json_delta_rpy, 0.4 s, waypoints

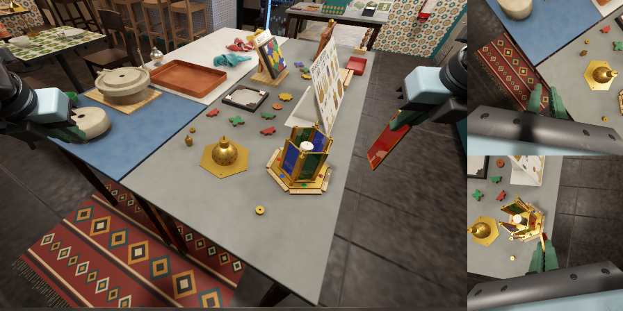R 479 -331 314, 36 -6 -93, -17 -98 -1, 3. L 478 335 287, 42 7 -90, 19 -98 1, 16. Base. Head 0 47. Camera 172 -1 555, 68 0 -73, 0 -100 0

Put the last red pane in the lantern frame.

{"right": {"position": {"x": 0.3, "y": 0.4, "z": 0.1}, "rotation": {"roll": 0.0, "pitch": 0.1, "yaw": 0.0}, "grip": 0.00}, "left": {"position": {"x": 0.3, "y": 0.4, "z": -0.3}}, "base": {"forward": 51.6, "left": 65.4, "turn_left": -7.0}}
